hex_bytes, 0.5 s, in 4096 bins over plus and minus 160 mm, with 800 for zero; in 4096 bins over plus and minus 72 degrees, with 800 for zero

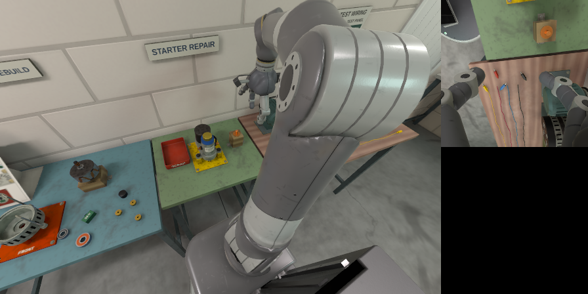R 143 430 551, 0 100 0, -18 0 98, 80, tips 0 -56 176, 30 125 157, 0 48 178, -30 125 157. Camera 721, 0 76 64, 100 0 0

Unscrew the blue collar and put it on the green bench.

BF78108FB7F8802C8D89B8008218008008028098007FD8078007FF80E
